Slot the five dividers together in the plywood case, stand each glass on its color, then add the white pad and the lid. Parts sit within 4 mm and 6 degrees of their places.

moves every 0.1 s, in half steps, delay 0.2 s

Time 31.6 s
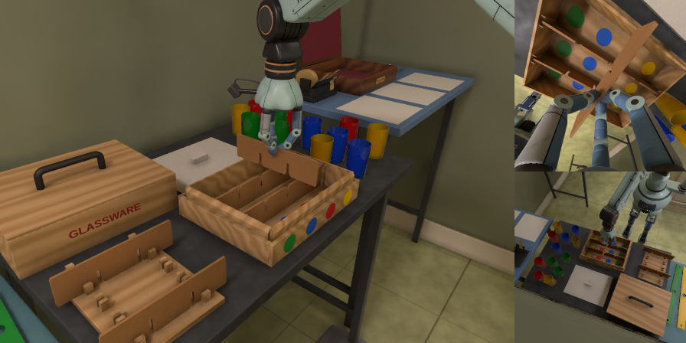C528 R511586438500600500564500577000t500491646i506505645m495504646e551488368

R500504500
R500500500500500500500
Rt501523485m519481481
hold
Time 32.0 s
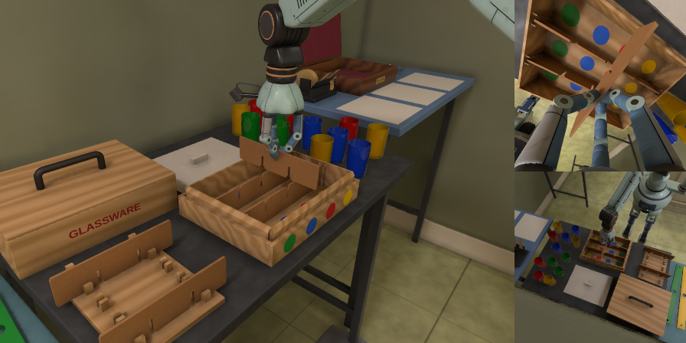C528 R511587438500600500565500576000t500490646i506505645m495504646e551489369

R498500499497498501500
R498500499494496499500t501523485m519481482
R500502500494494499500t501523485
R500506500494494499500t501523485
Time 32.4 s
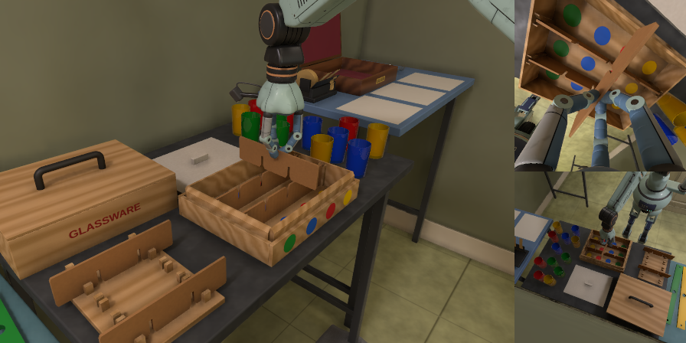C528 R511587438500600499564501577000t500490646i505505644m495504646e551489369

R500506500t501523485m519480482
R499506502t501523485
R499510502498500499500t501523485
R497514501t501523485
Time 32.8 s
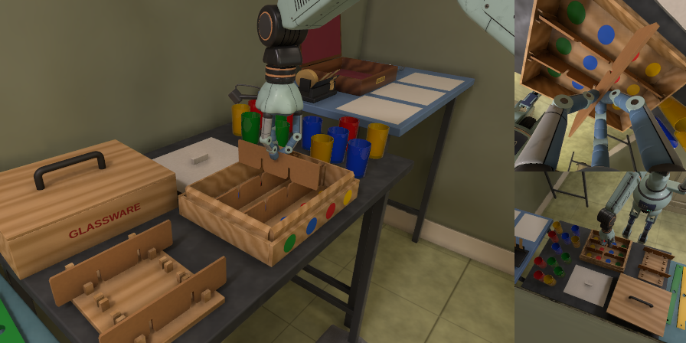C528 R511588438501600495561503579000t500490646i505505644m495504646e551492371

R496514503498500499500t501523485
R496510503t502523485
R499510502t502523485
R500510500502500501500t502523485
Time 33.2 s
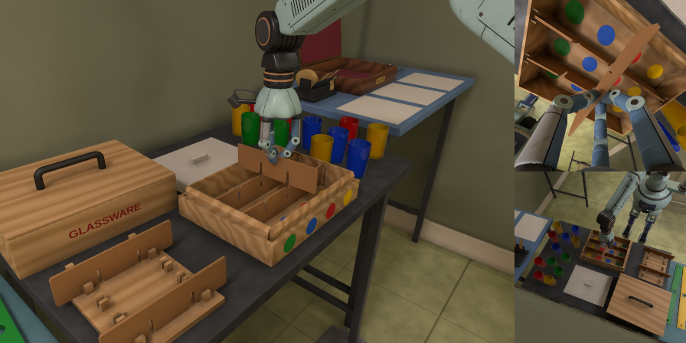C528 R510591438501600494561504579000t500490646i505505644m495504646e550494372

R501516498503500504500t502523485m518480482
R502524497504500505500t502523485
R504534497504500505500t502523485
R504540497504500505500t502523485
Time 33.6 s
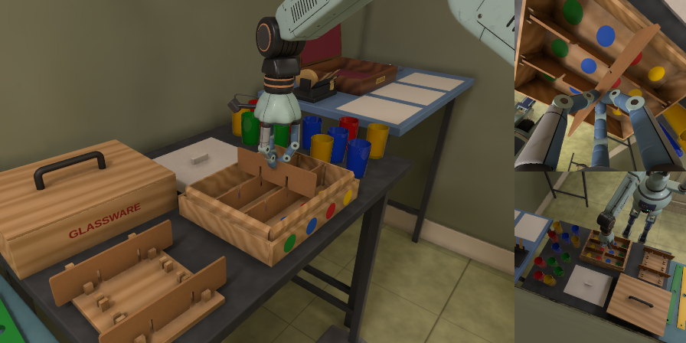C528 R510593438500600495561504579000t500490646i505505644m495504646e550495372

R503544499t502524485
R500540500t502524485
R501532498t502523485
R501522498t502524485
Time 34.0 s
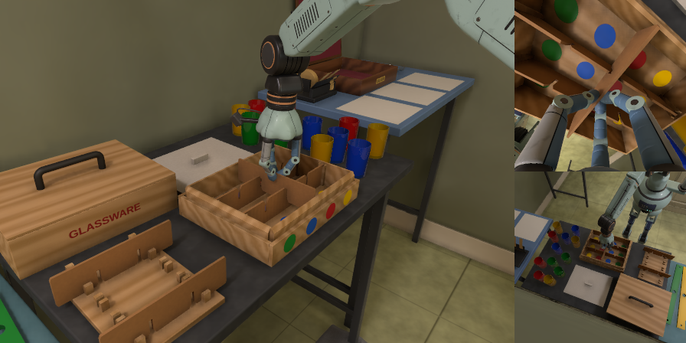C528 R511601438497600498561503579000t500490646i505505644m495504646e550496373

Rt502524485
R500504500t502524485
Rt502524485
Rt502524485
Rt501518489i483489487m516488488
Rt500506497i494496497m505494497
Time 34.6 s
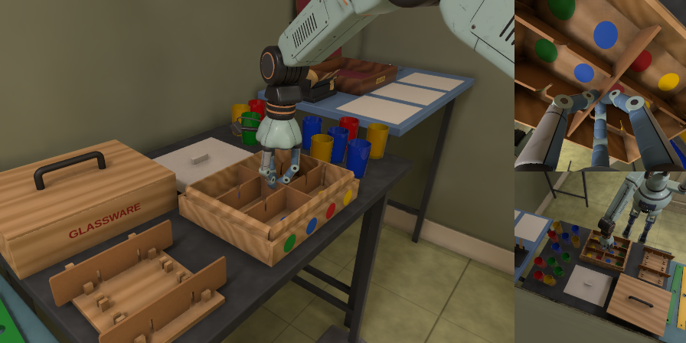C528 R511606438497600498561503579000t500490646i505505644m494504646e549499374

R500500500t500499500i501500500m499500500
Rt500497500i503501500m497501500
Rt500496500i504502500m496502500
Rt500493500i507503501m492504500
R500496500t500493499i509503501m492504500
R500482500t500497500i506502501
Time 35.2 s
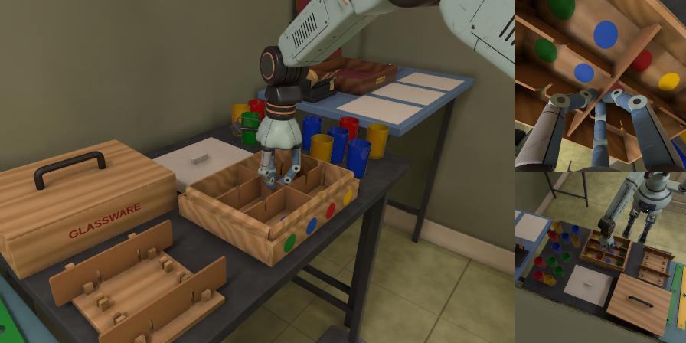C528 R511606438497600498561503579008t500486647i508507645m491506646e549499374

R501470498
R498466492500496500500
R493470484500492500500t500498500i503501501m497501501
R482482467500482500500
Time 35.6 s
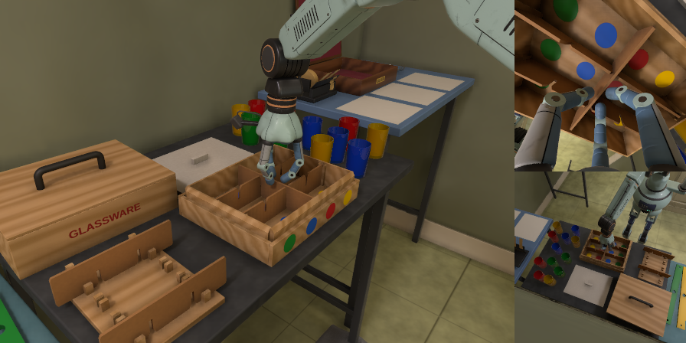C528 R511602437497600498561503579020t500481647i515509646m484510646e550496373

R473494446500472500500m498501500
R466498433502466501500
R463500427502462501500
R462500424500462500500
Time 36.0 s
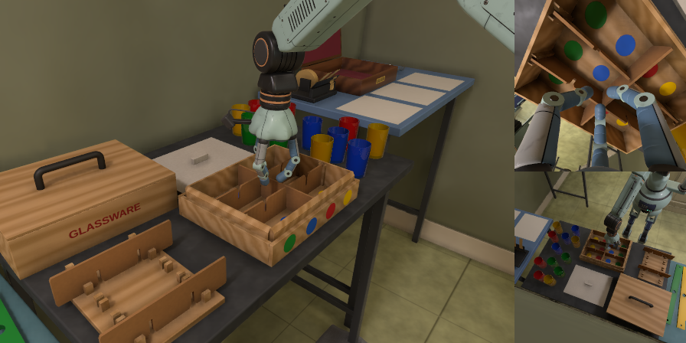C528 R506598429498600498547503588025t500479647i517510647m482510647e548491369

R462500424500462500500
R463500427500462500500
R464500425500462500500
R464500425502462501500
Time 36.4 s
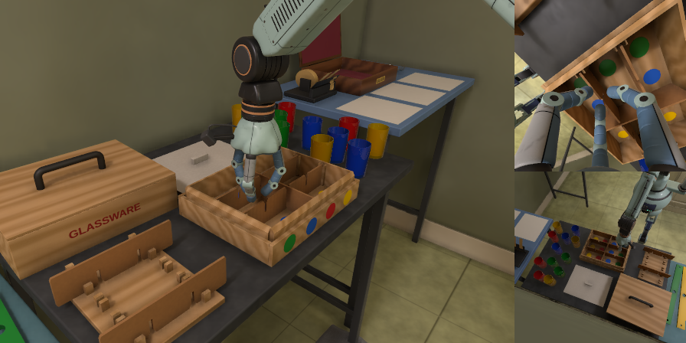C528 R498598412498600499520502598025t500479647i518510647m482511646e545484360

R462500424502462501500
R461498426500462500500
R461500426500460500500
R462500424500460500500
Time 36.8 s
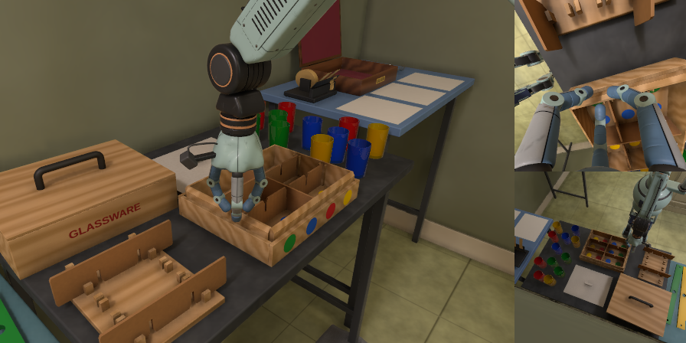C528 R490598396498600500492500600025t500479647i518510647m482511646e541480352

R462500424500462500500
R462500424500462500500
R463500427500462500500
R463500427500462500500
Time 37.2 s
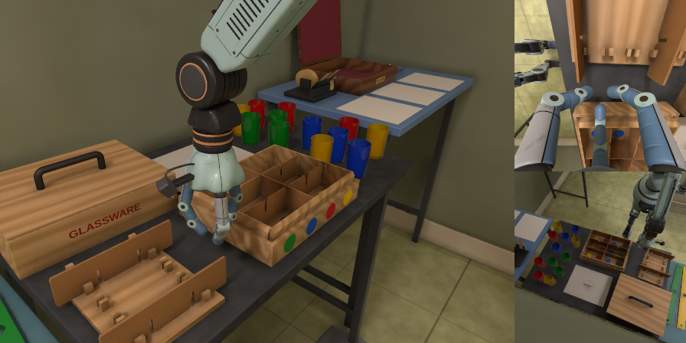C528 R482598380499600500463500593025t500479647i518510647m482511646e537477345

R461500426500462500500
R464500429500464500500
R468500434500466500500
R476504452500476500500
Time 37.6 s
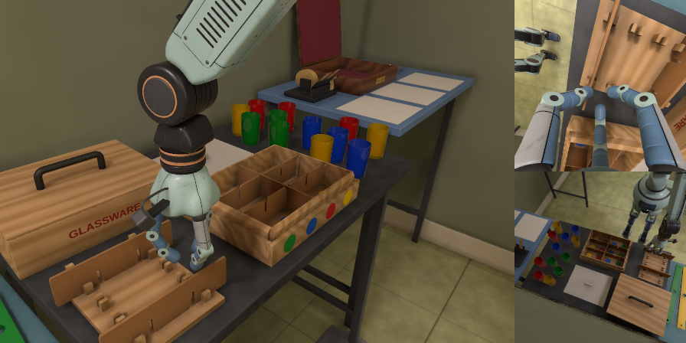C528 R474598364499600500438499579025t500479647i518510647m482511646e533476337

R484508471500486500500
R493506487500492500500
hold
R500500500
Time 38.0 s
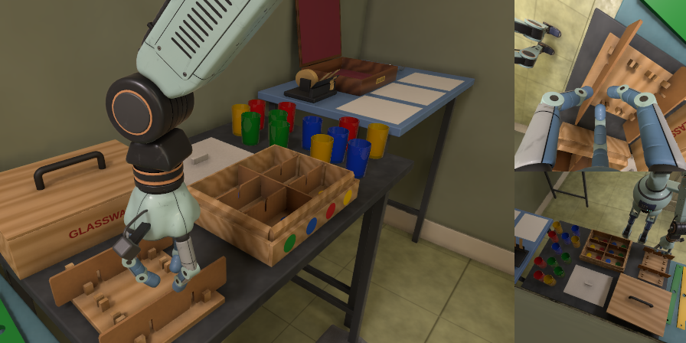C528 R469599354499600501426499568025t500479647i518510647m482511646e529477332

hold
R500502500
R499510497
R499518497
R499524497
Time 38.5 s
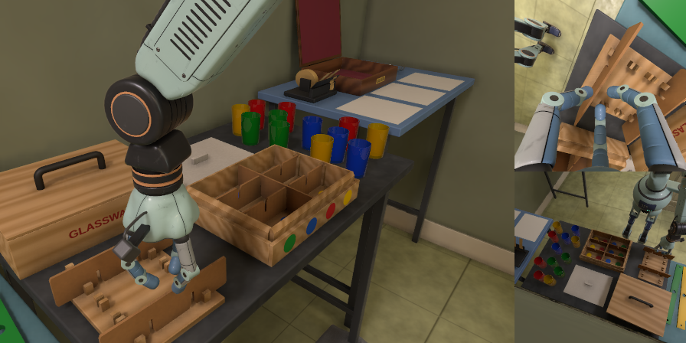C528 R469600354499600501426499567025t500479647i518510647m482511646e529477332

R501524498
R500520500
R500514500t500505500i495497500m504498500
R500508500
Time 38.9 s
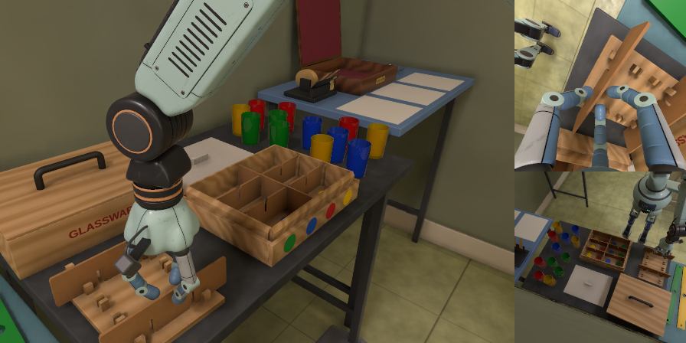C528 R469605354499600500426499567025t500479647i518510647m482511646e527480332

Rt500505500i495497500m504498500
Rt500505500i495497500m504497500
R500500500t500505500i495497500m504497500
Rt500505500i495497500m504497500
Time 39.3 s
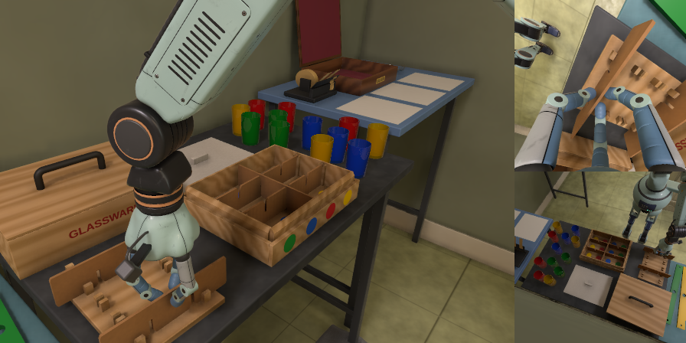C528 R469606354499600501426499567015t500485647i513507647m485509646e526481333

Rt500505500i495497499m504498500
Rt500500499i499499499m505498500
Rt500499499m505497500
Rm505496499
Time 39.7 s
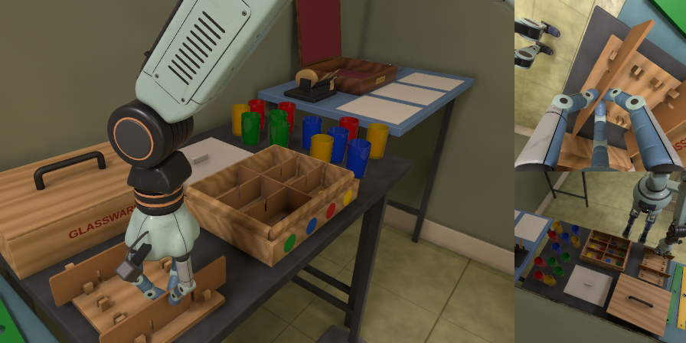C528 R469606354499600501426499567007t500489648i509506648m489506647e526481333

Rt500501499i499499499
Rt500510496i489493494m510494493
Rt500518490i479488485m519489485
R500498500t500523486i474485479m525485478
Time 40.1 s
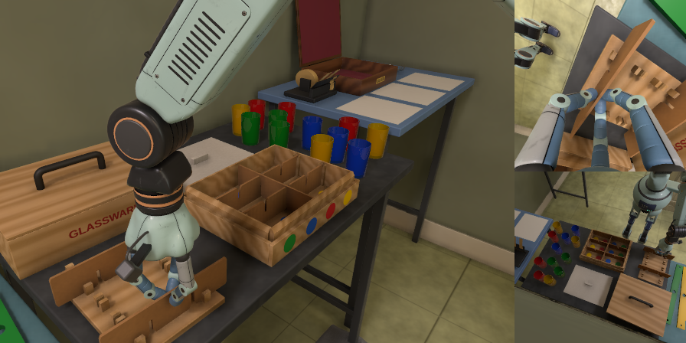C528 R469606354499600501426499567005t500487647i509505646m493504647e526481333

R500486500m524485480
R501468503500502500500
R503446506500504500500t500520488m524485480
R506430515500510500500
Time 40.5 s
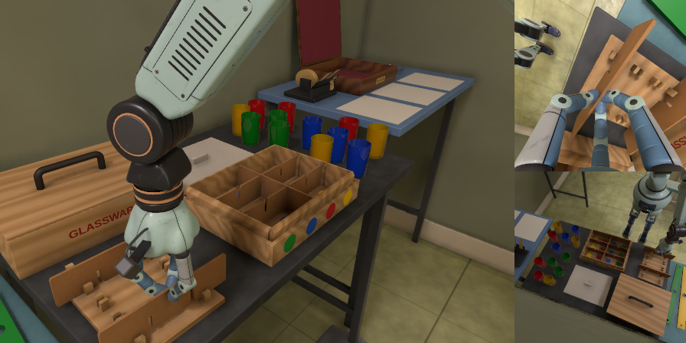C528 R469605354499600501426499567000t500490646i506504645m495504645e527480333

R513428530498520499500
R520436546498528499500
R524460555500534500500
R524482559500538500500
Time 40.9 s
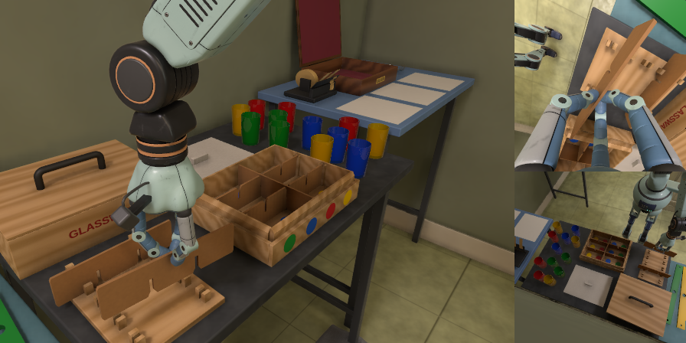C528 R471590359499600500434499575000t500490646i505504645m495504645e533473332

R526496560500538500500
R526500560501538498500
R526500560501538498500
R524500559500538500500
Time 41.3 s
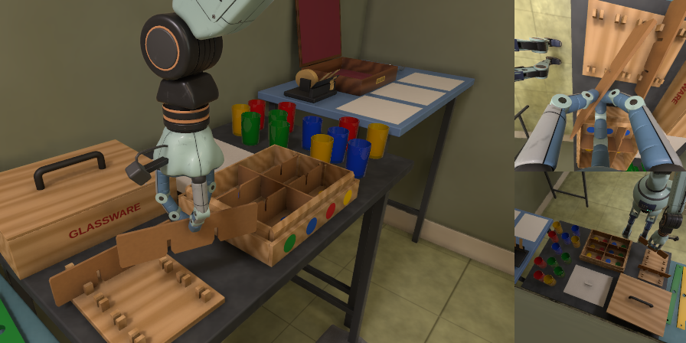C528 R476586370499600500454500589000t500490646i505504645m495504645e538471336

R525502557500536500500
R526500560500538500500
R526500560500538500500
R527500558501536498500
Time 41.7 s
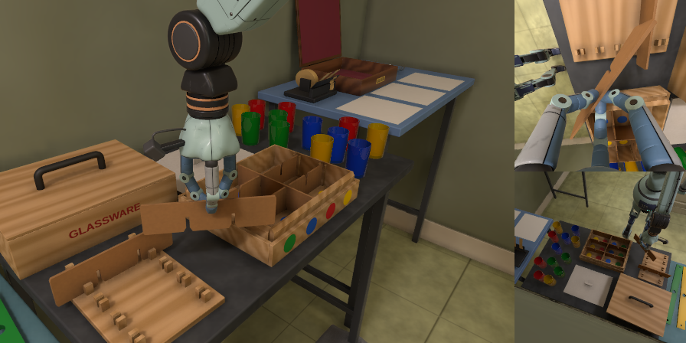C528 R482586384499600500484500599000t500490646i505504645m495504645e540473342

R526500560501538498500
R526500560500538500500
R524502559502538501500
R526502560503538499500
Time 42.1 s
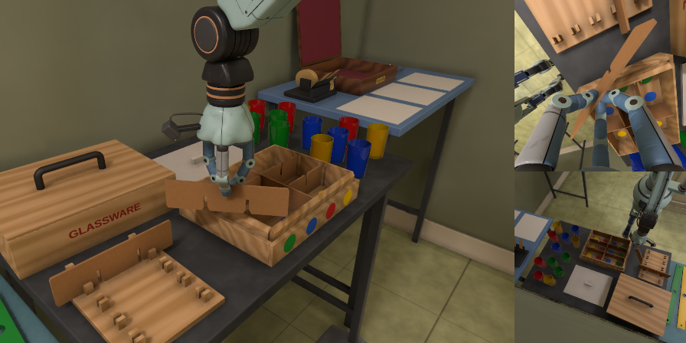C528 R488586397500600500513500599000t500490646i505504645m495504645e542475348

R525500557501536498500
R526500560500538500500
R526500560500538500500
R525500557500536500500
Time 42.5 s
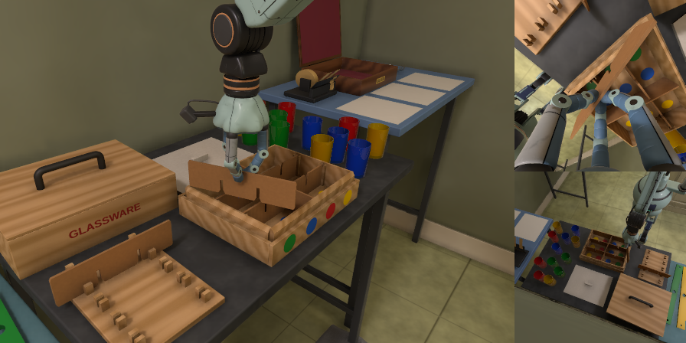C528 R493586409500600500536500593000t500490646i505504645m495504645e544478354

R519500547500530500500
R515502536503522499500
R509510521503512499500
R503514506500504500500
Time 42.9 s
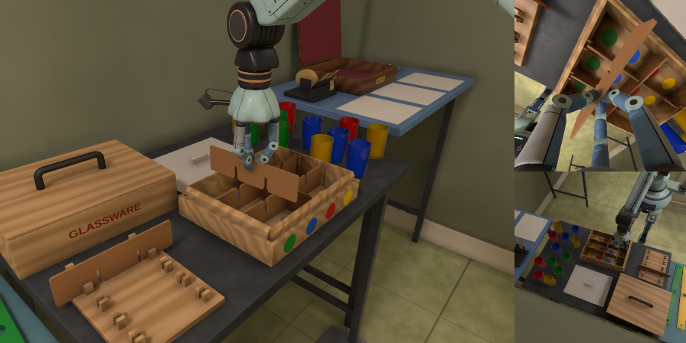C528 R498586422500600500561501579000t500490646i505504645m495504645e546483360

R501510503
hold
hold
hold
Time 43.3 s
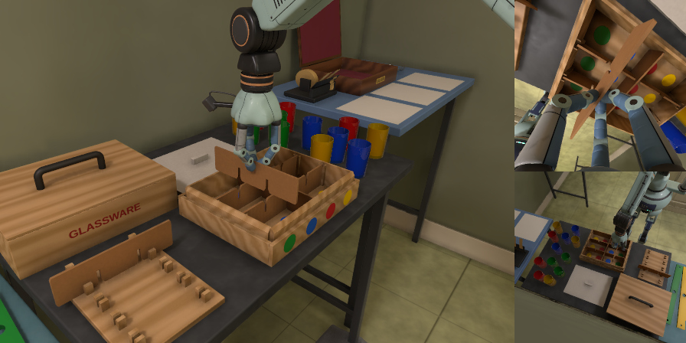C528 R499588424500600500564500577000t500490646i505504645m495504645e546485362

R498506499497500498500
R499510502492500498500
R498514503493500496500
R498514503496500495500
R496514503
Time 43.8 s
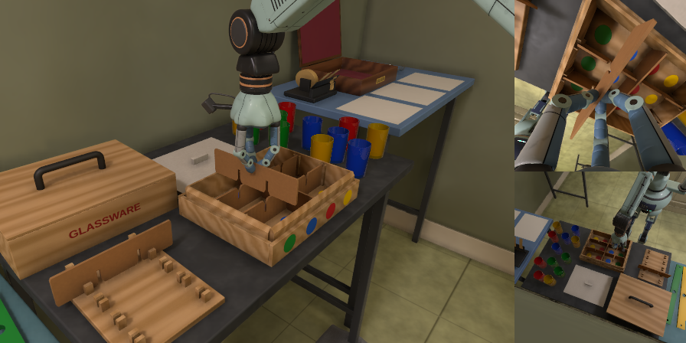C528 R499589423501600498564501577000t500490646i505504645m495504645e545487363

R495510504
R497510501
R500510500501500503500
R501516498504500505500
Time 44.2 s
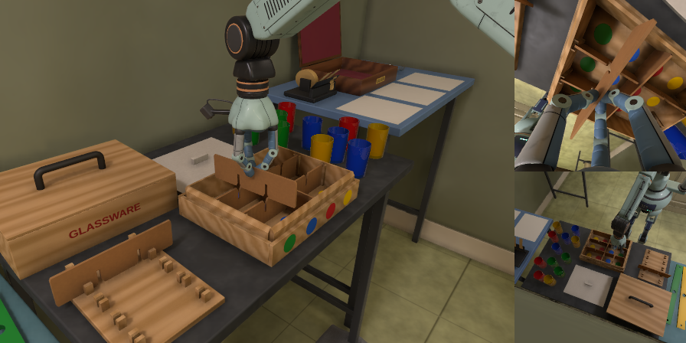C528 R499592424503600495564502577000t500490646i505504645m495504645e544491365

R503524499504500505500
R502534497504500505500
R504542497504500505500
R501542498
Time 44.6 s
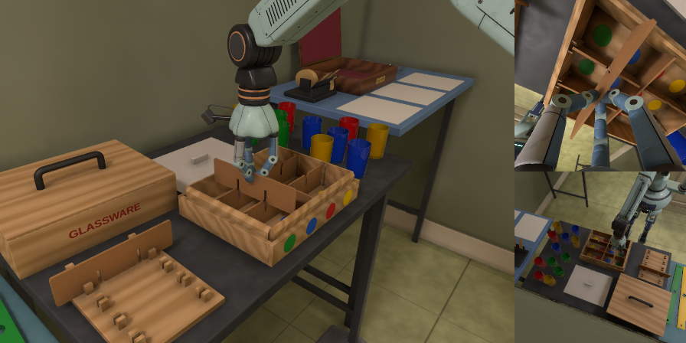C528 R499595424501600497564502577000t500490646i505504645m495504645e544490365

R501540498
R501532498
R503522499
R500510500
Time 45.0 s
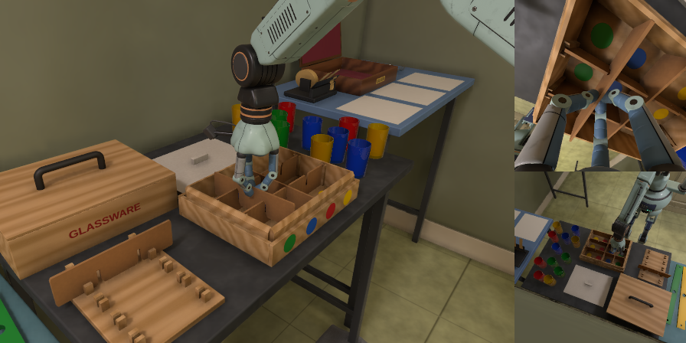C528 R499604424499600499564502577000t500489646i505504645m495504645e543493367

hold
hold
Rt500516491i481489486m519488485
R500500500t500506497i493496496m507496496
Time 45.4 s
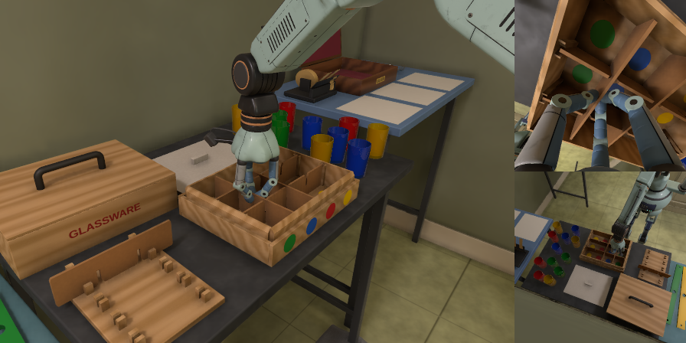C528 R499607424498600499564502577000t500489646i506504645m495504646e543494367

Rt500499500i501500500m499500500
Rt500497500i503501500m497501500
Rt500495500i504502500m496502500
R500498500t500493500i507503500m492504500
R500484500t500493500i507503501m492504500
R500472500t500498500i506503501
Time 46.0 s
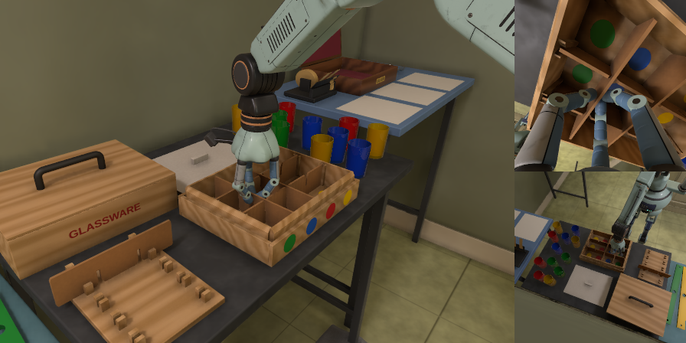C528 R499607424499600499564502577006t500486646i508506645m492505646e543494367

R497464498500496500500m496502501
R492464493500492500500t500499501i504502501m496502501
R481476485500486500500
R468490475500476500500
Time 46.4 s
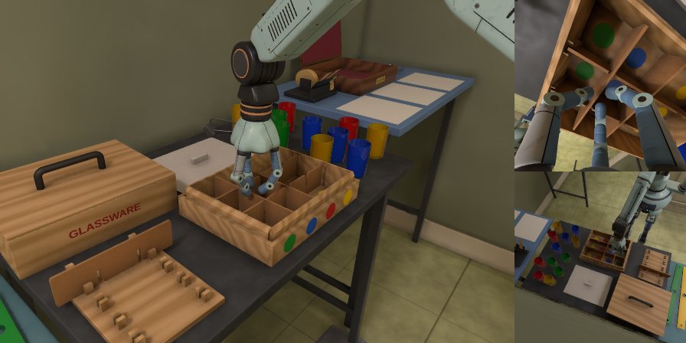C528 R498601423499600499563502578021t500481646i515509646m484510646e543492366

R458500468500468500500t500499500
R454500463500466500500
R454500463500464500500
R452500462500462500500
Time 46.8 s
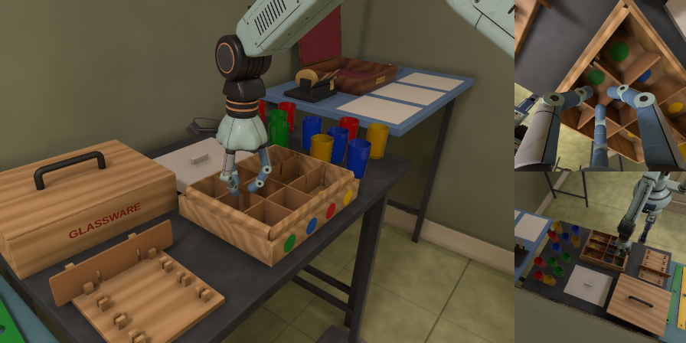C528 R491598418499600499547501588026t500479647i518510647m482511647e541490363

R454500463500464500500
R452500462501464503500
R452500462501464503500
R454500463500464500500
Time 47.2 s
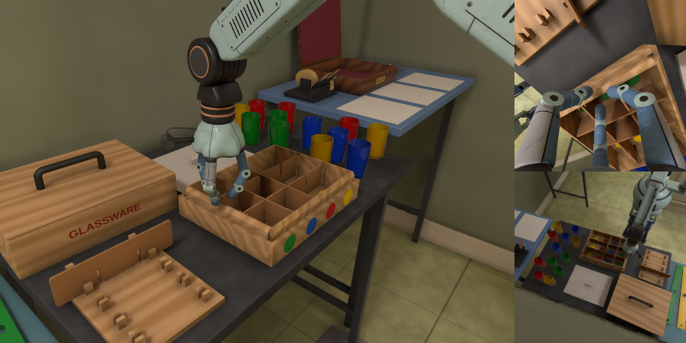C528 R481598410499600499521501598026t500479647i518510647m482511647e536491359

R451500464500464500500
R453500465500464500500
R452500462500464500500
R454500463500464500500
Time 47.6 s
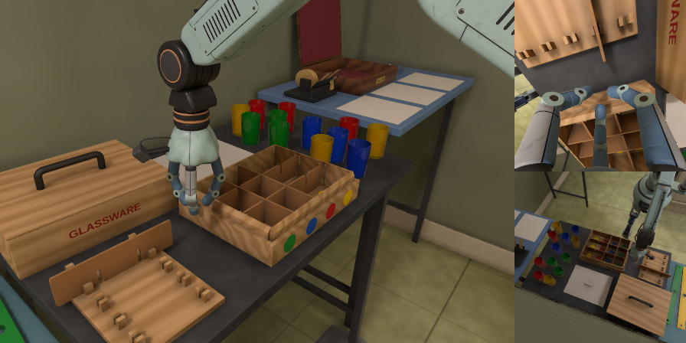C528 R471598401499600499494501600026t500479647i518510647m482511647e531493355

R454500463502464501500
R454500463502464501500
R453500465500464500500
R452500462500464500500
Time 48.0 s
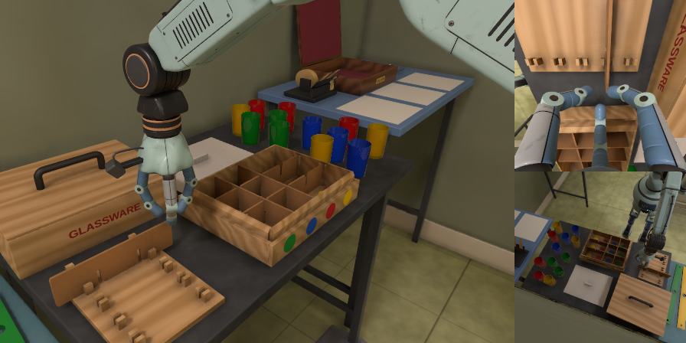C528 R461598393499600500467500594026t500479647i518510647m482511647e526495351

R452500462500464500500
R454500463500464500500
R456500464500466500500
R460502469499470502500
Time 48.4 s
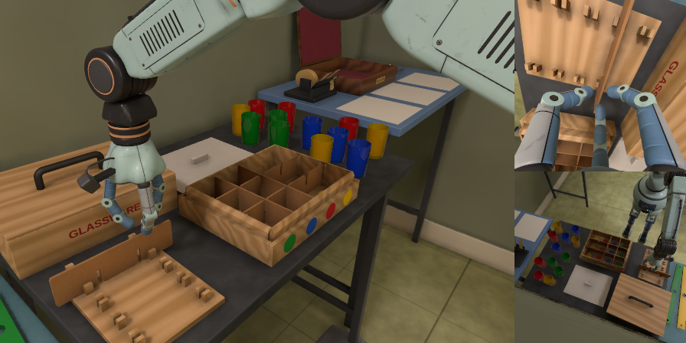C528 R450598385500600500442500582026t500479647i518510647m482511647e521500346

R470504479499478502500
R482508488500486500500
R492506493
hold
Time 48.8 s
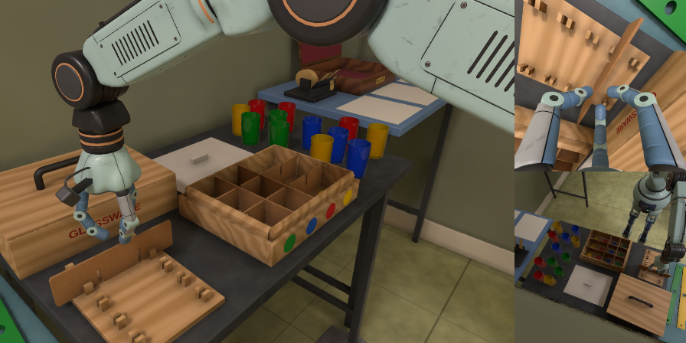C528 R443599380499600500428500570026t500479647i518510647m482511647e516505343

R500500500
hold
R500502500
R498510499
R499518497
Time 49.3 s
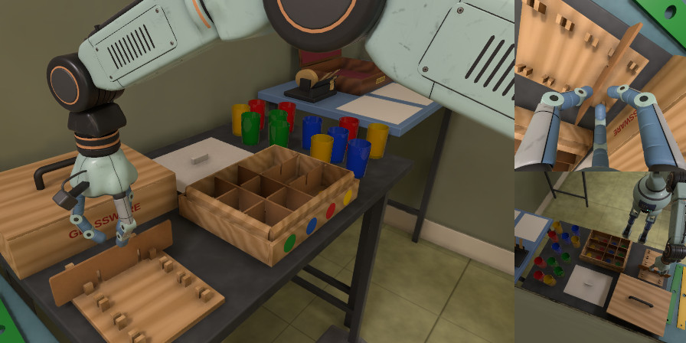C528 R442599379499600500427500568026t500479647i518510647m482511647e516506343

R498524499
R500524500
R500520500
R500512500t500505500i495497500m504497500
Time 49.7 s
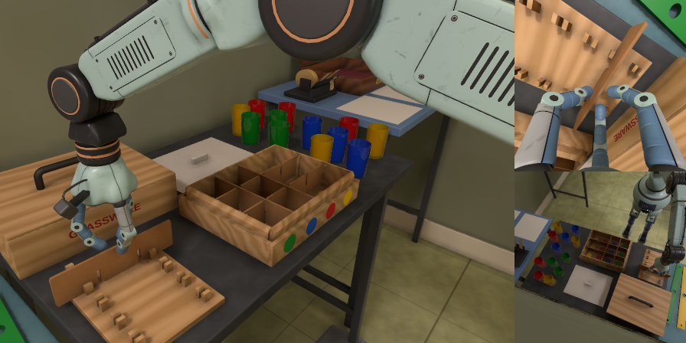C528 R442603378500600500427500568026t500479647i518510647m482511647e515508343

R500508500
Rt500505500i495497500m505497500
R500502500t500505500i495497500m505497500
Rt500505500i495497500m505497500
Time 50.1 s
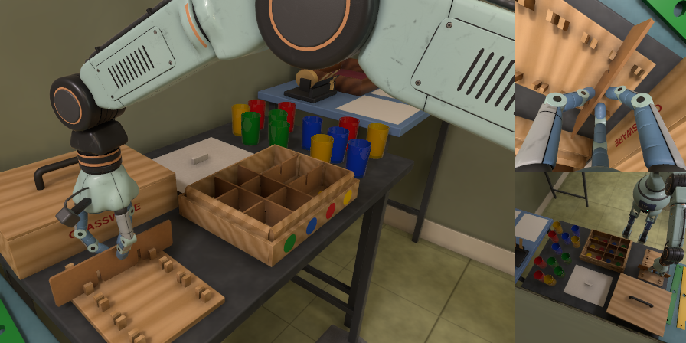C528 R442606378500600500427500568018t500483647i514508647m485509647e514509343

Rt500505500i495497500m505497500
Rt500505500i494497500m505497500
Rt500500499i499499499m506497499
Rt500500499m506496499
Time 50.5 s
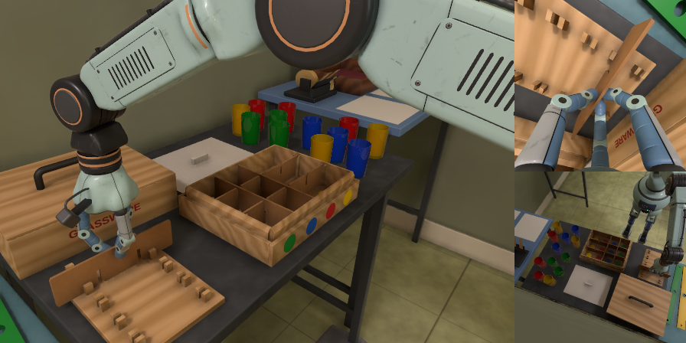C528 R442606378499600500427500568007t500488647i509506648m490506647e514510343

Rt500508496i492494495m507495495
Rt500517492i482489488m514491489
Rt500524487i473484480m524485479
Rt500524486i473484478m526484478
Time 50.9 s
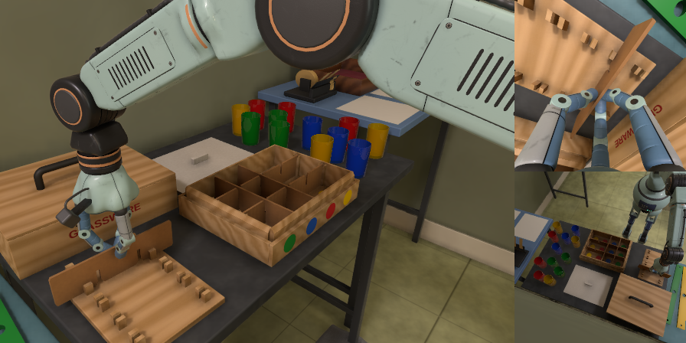C528 R442606378499600500427500568002t500488647i507505646m494504647e514509343

R500498500
R500484500t500522486
R501468503i475483479m525484479
R506446506500502500500
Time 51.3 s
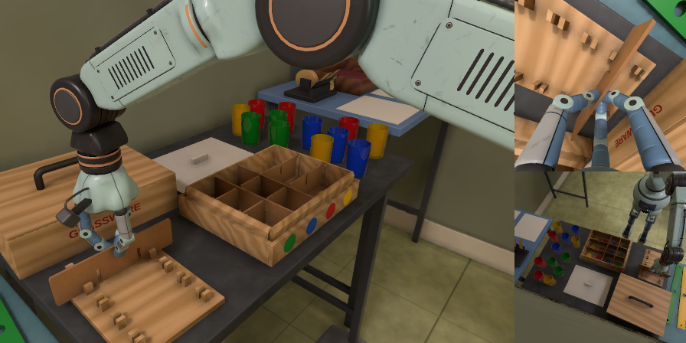C528 R442606378500600500427500568000t500490646i505505646m495505646e514509343

R516428513500508500500i474484478
R534426530500518500500
R550436546500528500500
R563460556500534500500
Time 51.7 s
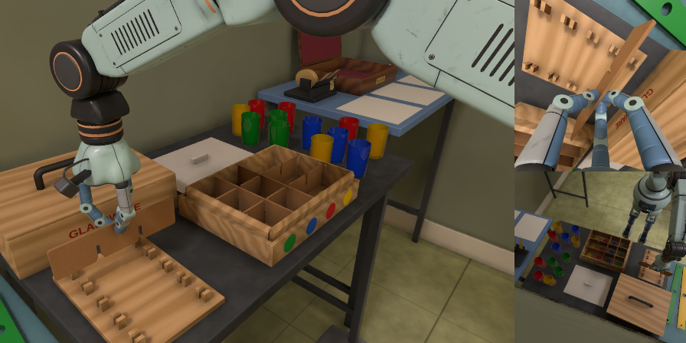C528 R443595380499600500428499570000t500490646i505505646m495505646e517503343

R567482560500536500500
R570496564498538499500
R570500564498538499500
R572500565501538498500
